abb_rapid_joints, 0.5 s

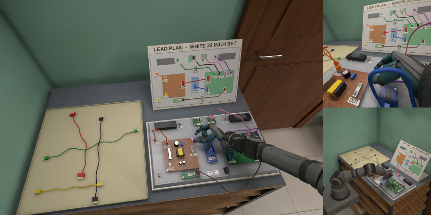R joints 48 63 44 94 61 19 -66, 595 41 902, 5 76 -65, 100 -8 -1, 11, tips 13 23 104, 13 56 105, 5 37 62. Torso joints 587. Base. Camera 255 233 1601, 58 -7 -81, -12 -99 0
MoveAbsJ [47.7,62.5,44.1,94.0,60.8,19.0,-65.6], vmax, fine, tool0;
g_MoveTo 11.3;
Set_thumb [13.0,22.6,104.3];
Set_index [12.9,56.4,105.3];
Set_middle [5.3,36.6,62.4];
Set_torso [587.4];
Set_base [0.0,0.0,0.0];

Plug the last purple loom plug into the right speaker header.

MoveAbsJ [46.7,65.4,43.1,91.8,60.1,19.5,-66.1], vmax, fine, tool0;
g_MoveTo 11.6;
Set_thumb [12.9,22.8,104.3];
Set_index [13.0,56.9,104.9];
Set_middle [5.3,36.7,62.6];
Set_base [0.0,-0.1,0.0];
